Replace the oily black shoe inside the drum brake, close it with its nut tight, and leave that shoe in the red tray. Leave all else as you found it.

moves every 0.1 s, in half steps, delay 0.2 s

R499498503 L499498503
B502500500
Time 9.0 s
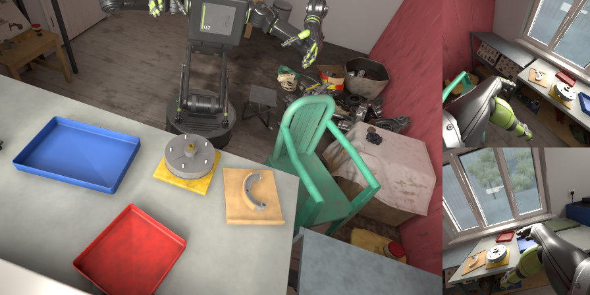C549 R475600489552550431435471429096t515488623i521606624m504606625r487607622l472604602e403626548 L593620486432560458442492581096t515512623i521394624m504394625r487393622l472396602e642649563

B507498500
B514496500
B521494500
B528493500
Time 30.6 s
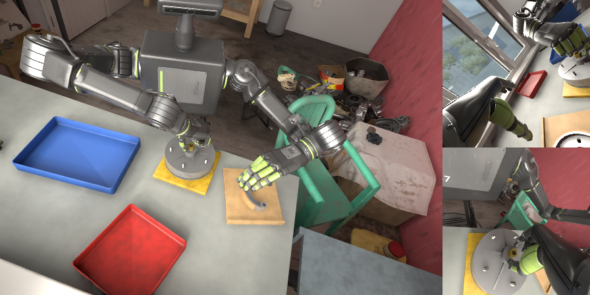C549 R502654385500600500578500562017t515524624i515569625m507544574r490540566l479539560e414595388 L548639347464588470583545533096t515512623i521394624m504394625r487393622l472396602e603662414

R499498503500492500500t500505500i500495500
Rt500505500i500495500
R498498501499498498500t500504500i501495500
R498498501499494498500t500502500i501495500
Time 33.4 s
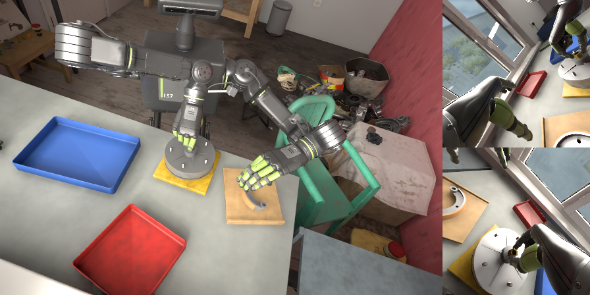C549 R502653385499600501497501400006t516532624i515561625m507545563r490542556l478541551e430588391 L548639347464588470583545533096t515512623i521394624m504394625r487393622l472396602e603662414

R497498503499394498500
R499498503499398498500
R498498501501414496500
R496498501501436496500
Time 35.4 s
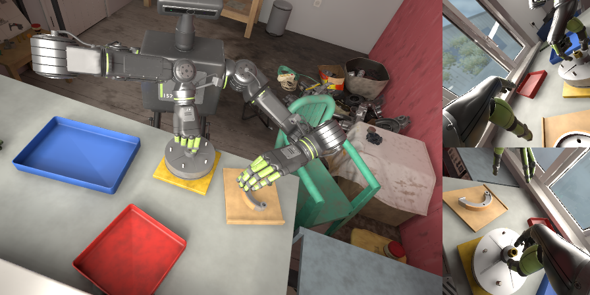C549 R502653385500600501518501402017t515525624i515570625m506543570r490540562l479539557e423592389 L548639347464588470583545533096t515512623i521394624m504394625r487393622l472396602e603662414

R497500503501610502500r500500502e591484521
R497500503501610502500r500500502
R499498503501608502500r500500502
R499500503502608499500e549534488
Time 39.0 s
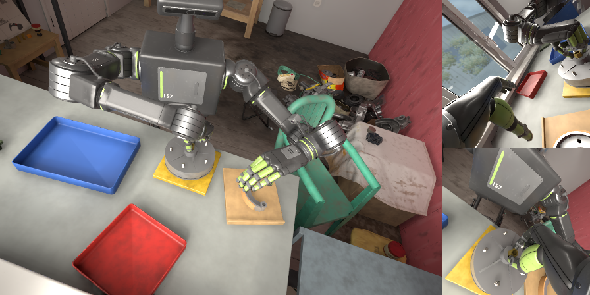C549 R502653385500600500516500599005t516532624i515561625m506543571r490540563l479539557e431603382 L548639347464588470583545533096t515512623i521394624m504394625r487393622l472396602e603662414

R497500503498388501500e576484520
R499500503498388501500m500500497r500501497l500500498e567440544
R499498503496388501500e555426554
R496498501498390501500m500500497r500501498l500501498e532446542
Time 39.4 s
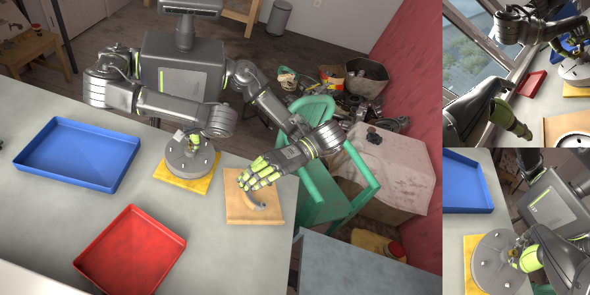C549 R502653385501600501439500579006t515531624i516560625m506544568r490540560l479540555e448604383 L548639347464588470583545533096t515512623i521394624m504394625r487393622l472396602e603662414

R496498501498388501500
R496498501497390499500t500514496i502486495m500501498r500501498l500501498
R496498501497390499500e478484503
R496498501497390499500
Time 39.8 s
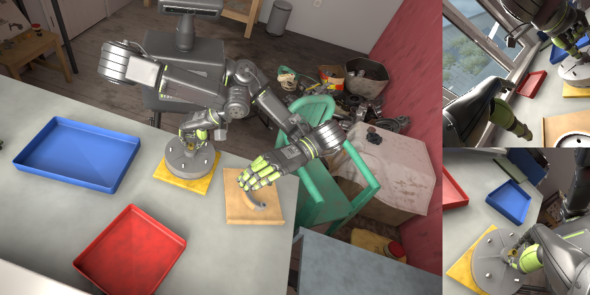C549 R502653385500600501400500509006t515531624i516560625m507544565r490541558l478540552e455593391 L548639347464588470583545533096t515512623i521394624m504394625r487393622l472396602e603662414

R499498503499390498500i502487496m500501499r499502499l500501499
R499498503499388498500e440470509
R499498503499388498500e428452523
R497498503497388499500
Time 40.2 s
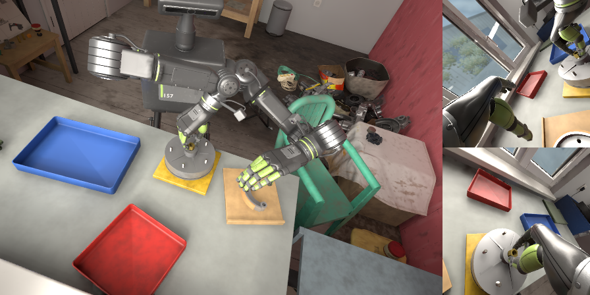C549 R502653385500600501424500435006t515531624i516560625m507545563r490542556l478541551e448591390 L548639347464588470583545533096t515512623i521394624m504394625r487393622l472396602e603661414

R497498503499388498500
R496498501501390497500
R497498503501390496500
R497498503499390496500
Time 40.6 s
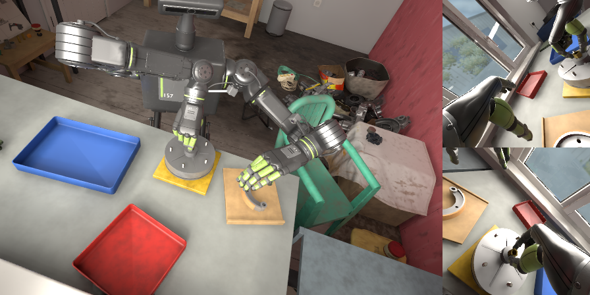C549 R502653385499600500496500400006t515532624i515561626m507545563r490543556l478542551e430588391 L548639347464588470583546533096t515512623i521394624m504394625r487393622l472396602e603661414

R497498503499396496500
R497498503499402496500
R496498501499414496500
R496498501499432498500
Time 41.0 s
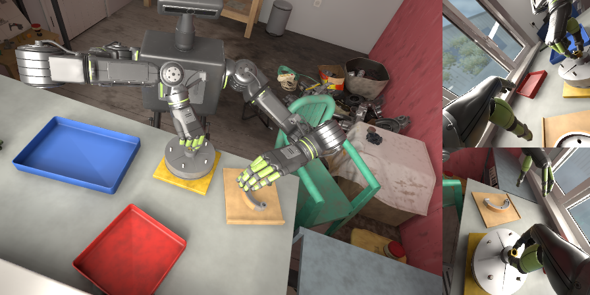C549 R502653385499600500568501427006t515532624i515561626m507545563r490543556l478542551e410602386 L548639347464588470583545533096t515512623i521394624m504394625r487393622l472396602e603661414

R498498501501458497500
R498498501501482497500i503485495
hold
hold
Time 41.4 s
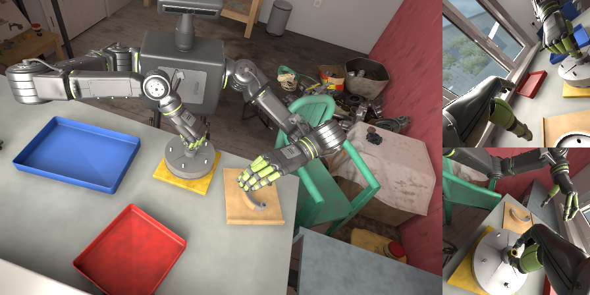C549 R502653385499600500595500469006t515532624i515561626m507545563r490543556l478542551e403612384 L548639347464588470583545533096t515512623i521394624m504394625r487393622l472396602e603661414

Rt500512496i502487495
R497498503500506500500t500506498i500494498
R497498503500524500500t500499500i500501500
R497498503500546500500t500497500i499503500
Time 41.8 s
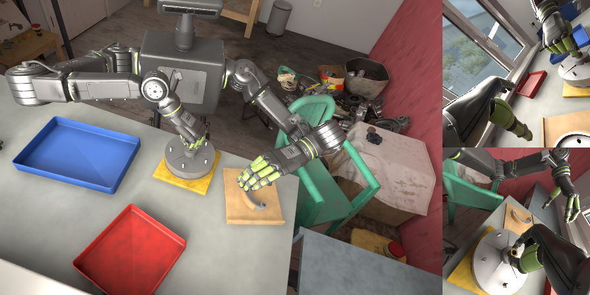C549 R502653385500600500596500471006t515532624i517561626m507545563r490543556l478542551e403613384 L548639347464588470583545533096t515512623i521394624m504394625r487393622l472396602e603661414

R497498503501570502500t501495500i500504500e527442512
R497498503501588502500t500493500i499508500m500500502r500499502l500499501
R499498503501600502500t500495500m500498507r500498506l501498505
R499498503500606500500m500498507r500499504l501499504
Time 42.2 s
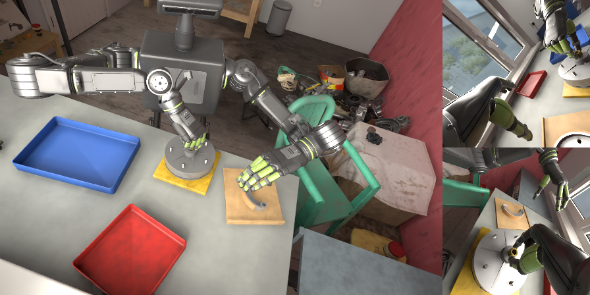C549 R502653385500600500581500442011t515529624i516564626m507545563r490543556l478542551e406606386 L548639347464588470583545533096t515512623i521394624m504394625r487393622l472396602e603662414

R499498503500608500500i500500499m500499508r501497505l501499506e603434519
R499498503500608500500r500498504
R499498503501610502500i500499500m500500502l500499504
R499498503503610501500m500500502r500500502l500500502e600474524
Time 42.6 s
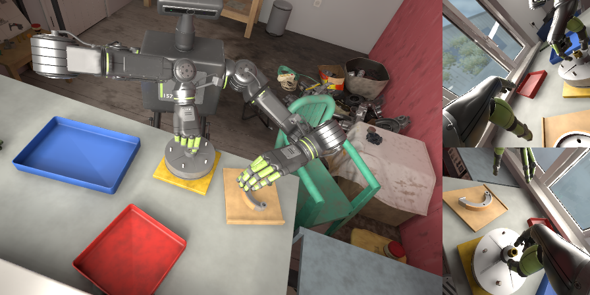C549 R502653385500600500519500402018t515524624i515571626m507543570r490541561l478540555e423591389 L548639347464588470583545533096t515512623i521394624m504394625r487393622l472396602e603662414

R499498503503610501500r500500502
R497500503501610502500
R497500503501610502500r500501501
R499498503501608502500r500501501e550530492
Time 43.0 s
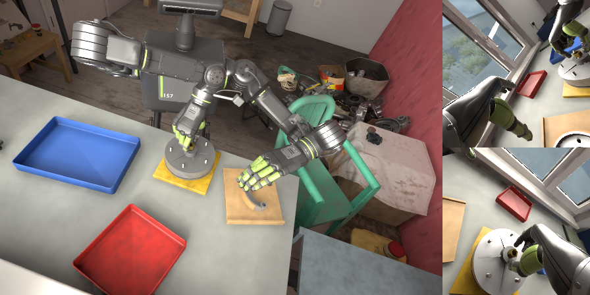C549 R502653385501600500442501418018t515524624i515570626m507543574r490539565l478539559e443585393 L548639347464588470583545533096t515512623i521394624m504394625r487393622l472396602e603661414

R499498503500608500500e536544480
R499500503500608500500
R499500503502606499500
R499498503500608500500e494532475
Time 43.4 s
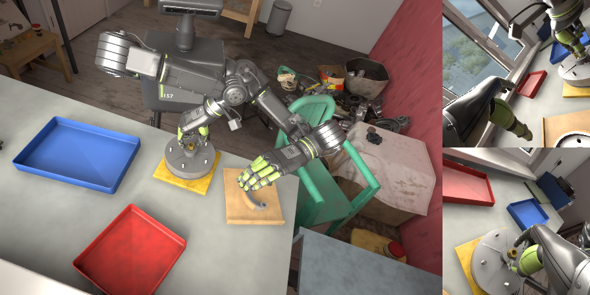C549 R502653385500600500401500486018t515524624i515570626m507543574r490540566l478540559e454591392 L548639347464588470583545533096t515512623i521394624m504394625r487393622l472396602e603662414

R499498503500608500500e474554458
R498500501502608499500e456564453
R498500501502608499500e443550461
R498498501501610502500
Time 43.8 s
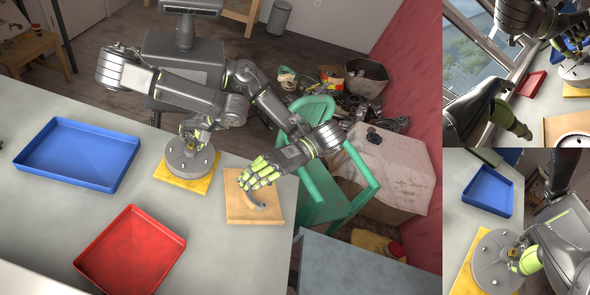C549 R502653386500600500421500561018t515524624i515570626m507543574r490540566l478540559e452598387 L548639347464588470583545533096t515512623i521394624m504394625r487393622l472396602e603661414

R499496503501608502500
R499498503500608500500
R498498501499608498500
R496496499499608498500
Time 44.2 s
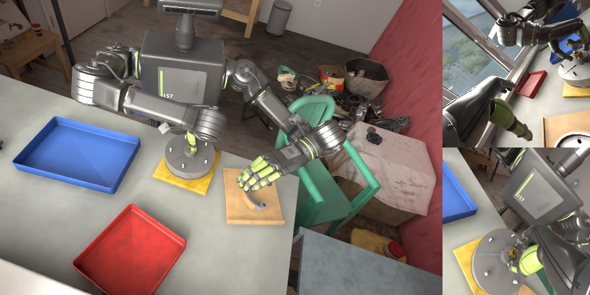C549 R502653386499600500489500599018t515524624i515570626m507543574r490540566l478540559e438604382 L548639347464588470583545533096t515512623i521394624m504394625r487393622l472396602e603661414

R496496501500596500500
R499496503500582500500
R499498503499552498500
R496498501499522498500
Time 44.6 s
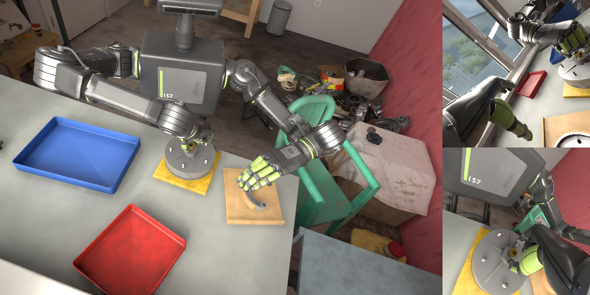C549 R502653385499600500561500579018t515524624i515570626m507543574r490540566l478540559e420598385 L548639347464588470583545533096t515512623i521394624m504394625r487393622l472396602e603661414

hold
hold
R499498503499504498500t500502501i500496500
R499498503499510498500t500504501i500494500
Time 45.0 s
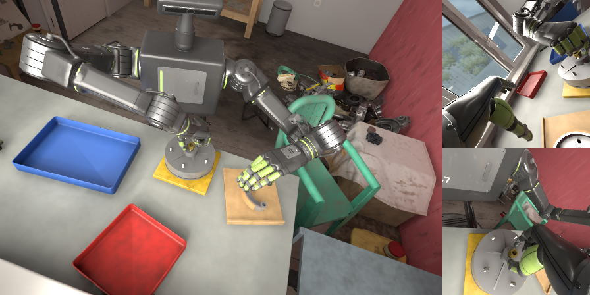C549 R502653386500600501578500562017t515524624i515570626m507543574r490540566l478540559e414595388 L548639347464588470583545533096t515512623i521394624m504394625r487393622l472396602e603661414

R498498501498508501500t500504500
Rt500506500i500494500
Rt500506500i500494500
R499500503500494500500i500494500
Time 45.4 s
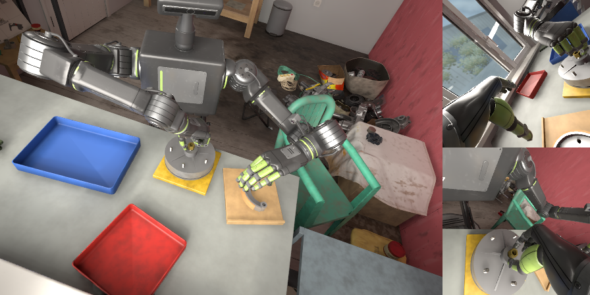C549 R502653386500600500581500558012t515527625i516565626m507543574r490540566l478540559e413594389 L548639347464588470583545533096t515512623i521394624m504394625r487393622l472396602e603661414

R497500503500476500500t500501499i500497499
R497500503500456500500t500506498i501493498m500500499r500500499
R499500503500430500500t501511496i502488495m500500497r500500497l501500498e555528474
R499498503500408500500t501515495i503484494
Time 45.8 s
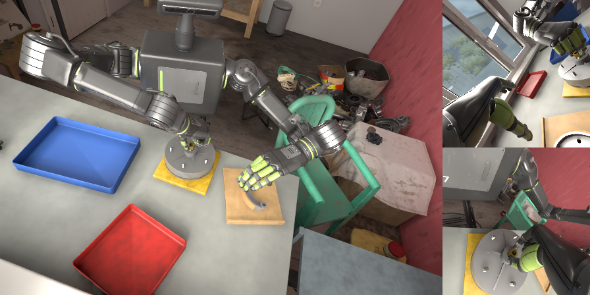C549 R502653386500600500577500564007t515531625i515562626m507543574r490540566l478540559e415595388 L548639347464588470583545533096t515512623i521394624m504394625r487393622l472396602e603661414

R499498503500398500500t501514496m500500497r500500497l501500497
R497498503500398500500m500500497r500500497
R497498503497398499500i502485495m500500497l500500498
R497498503498396501500m500500497r500500497l500500498
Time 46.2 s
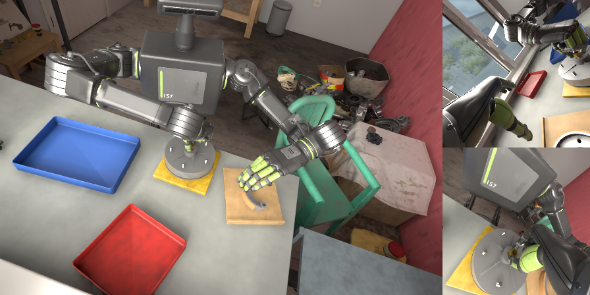C549 R502653385500600500525500597005t516532624i516561625m507544571r490540563l479540557e429602382 L548639347464588470583545533096t515512623i521394624m504394625r487393622l472396602e603662414

R497498503498396501500
R497498503498396501500m500500497r500501497l500501498e567472527
R496498501498398501500e559434546
R496498501498396501500m500500497r500501498l500501498e548430550
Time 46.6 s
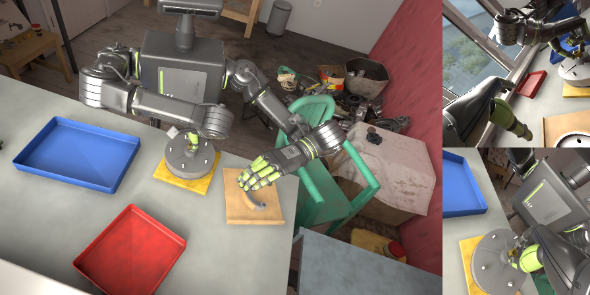C549 R502653385500600500451500587006t516531624i516560625m507544568r490540560l479540554e446606382 L548639347464588470583545533096t515512623i521394624m504394625r487393622l472396602e603662414

R496498501497396499500e529452537
R496498501499396498500m500501497r500501498l500501498
R496498501500396500500e495484510
R496498501500396500500
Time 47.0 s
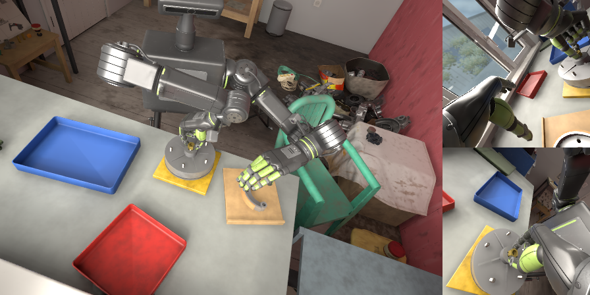C549 R502653385500600500404500529006t516531624i516560625m507544565r490541558l478541552e455594390 L548639347464588470583545533096t515512623i521394624m504394625r487393622l472396602e603661414

R499498503500398500500r499502499
R499498503499398498500
R499498503499398498500e448478502
R499496503499398498500e438454524
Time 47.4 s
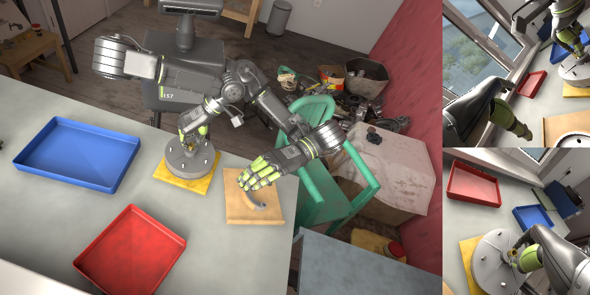C549 R502653385500600500411500454006t516531624i516560625m507545563r490542556l478542551e451591391 L548639347464588470583545533096t515512623i521394624m504394625r487393622l472396602e603662414

R499496503497396499500e426466518
R499496503499396498500
R499498503500396500500e404540470
R497498503499398498500
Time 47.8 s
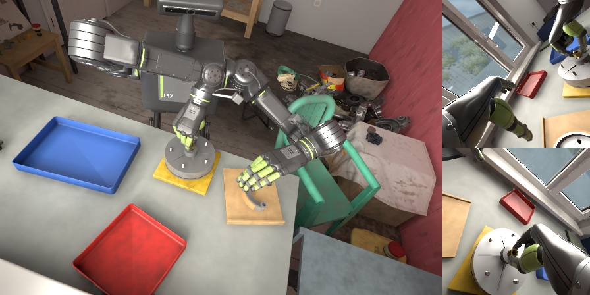C549 R502653385500600500467500406006t516531624i516560625m507545563r490543556l478542551e438585393 L548639347464588470583545533096t515512623i521394624m504394625r487393622l472396602e603662414

R497496503501398497500
R499496503501398497500
R499498503499400498500
R497496503499402498500
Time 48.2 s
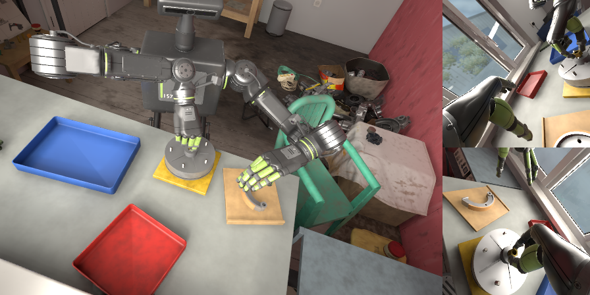C549 R502653385499600500541500409006t516532624i515561626m507545563r490543556l478542551e417595388 L548639347464588470583545533096t515512623i521394624m504394625r487393622l472396602e603662414

R498496501501418497500t499513496e455558491
R498496501503440497500
R498496501501466497500
hold
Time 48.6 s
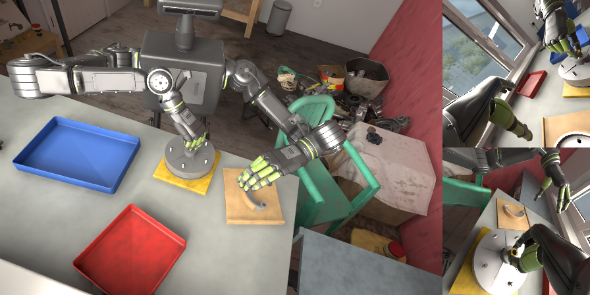C549 R502653385499600499590500457006t516532624i515561626m507545563r490543556l478542551e404609385 L548639347464588470583545533096t515512623i521394624m504394625r487393622l472396602e603662414

hold
hold
Rt500507498i502491497
R498496501502506499500t500501500i500499500
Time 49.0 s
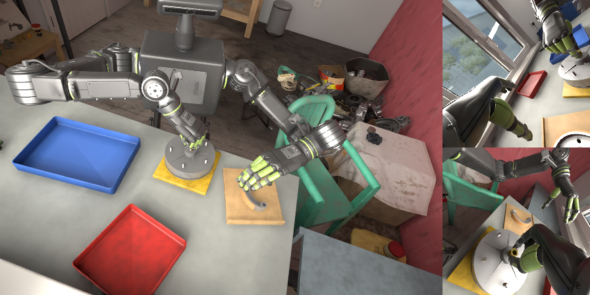C549 R502653385500600499596500471006t515532624i515561626m507545563r490543556l478542551e403612385 L548639347464588470583545533096t515512623i521394624m504394625r487393622l472396602e603662414

R498496501500524500500t500498500i500502500
R497498503501544502500t500496500i499504500
R497498503501570502500t500493500i500508500m500500502r500499502l500499501
R497498503501588502500t500494500i500508500m500499505r500498504l500498504
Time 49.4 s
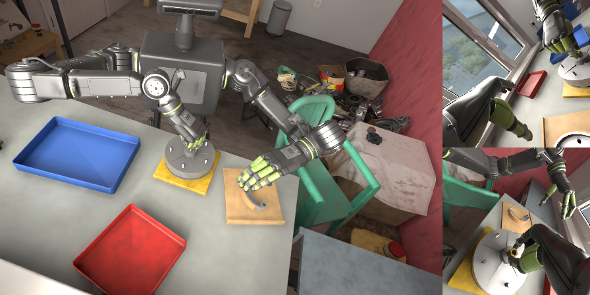C549 R502653385500600500591500459009t515530625i515563626m507545563r490543556l478542551e403611385 L548639347464588470583545533096t515512623i521394624m504394625r487393622l472396602e603662414

R499498503500600500500i500504500m500497506r500497505l501497504e573422517
R499500503500606500500t500499500m499499508r500499506l501499505
R499498503501610502500m499500506
R499498503501610502500m500500502r500501504l500500503
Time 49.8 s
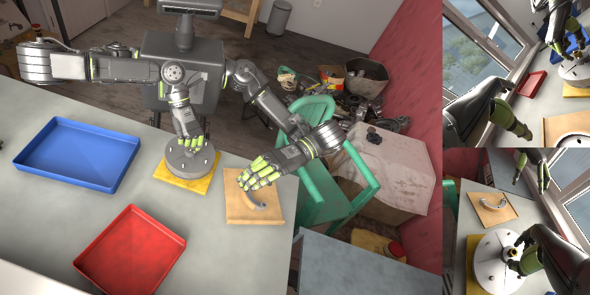C549 R502653385500600500547500412017t515524624i515570626m507543568r490540560l478539555e412598387 L548639347464588470583545533096t515512623i521394624m504394625r487393622l472396602e603662414

R497500503501610502500m500500502r500500502e607458524
R497500503501610502500m500501502r500500502l500500502
R497498503501608502500m500501502
R499498503501608502500r500499501
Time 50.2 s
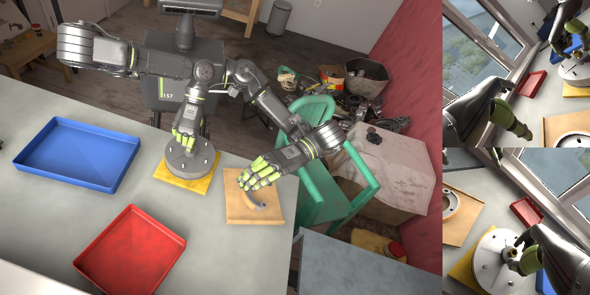C549 R502653385501600500469500405017t515524625i515570626m506543573r490541565l478539558e434587392 L548639347464588470583545533096t515512623i521394624m504394625r487393622l472396602e603661414

R499500503501610502500
R499500503503610501500e553530494
R499500503502608499500e536542480
R496500501500606500500
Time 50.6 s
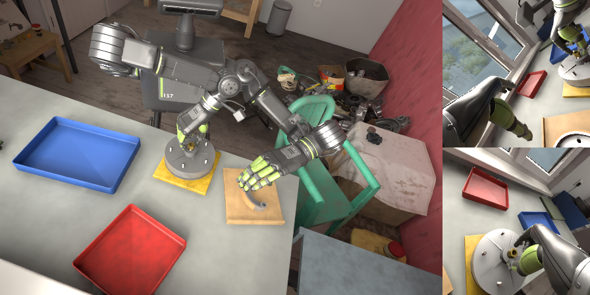C549 R502653385500600500410500457018t515524625i515570626m506544574r490540566l478539559e450586394 L548639347464588470583545533096t515512623i521394624m504394625r487393622l472396602e603661414

R498498501501606502500
R499498503500608500500e495534477
R499498504500608500500e472556459
R499498503502610499500e456562453
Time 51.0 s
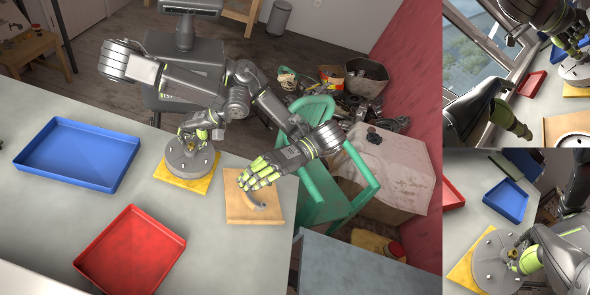C549 R502653385500600500406500535018t515524625i515570626m506544574r490540566l478539559e455593391 L548639347464588470583545533096t515512623i521394624m504394625r487393622l472396602e603661414

R498500501503610501500e443548461
R498500501501608502500
R499498503500608500500
R499496503500608500500
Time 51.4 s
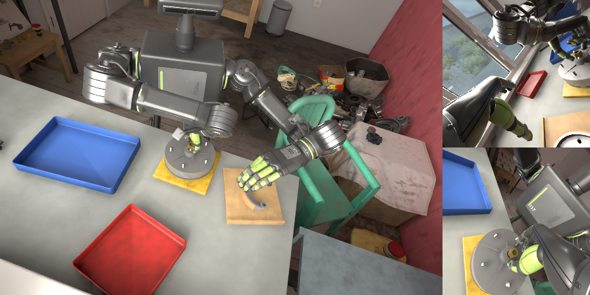C549 R502653386500600501460499592018t515524625i515570626m506544574r490540566l478539559e446603383 L548639347464588470583545533096t515512623i521394624m504394625r487393622l472396602e603662414

R496496501500610500500
R497496499499608498500
R497496499499598498500
R498498501499582498500
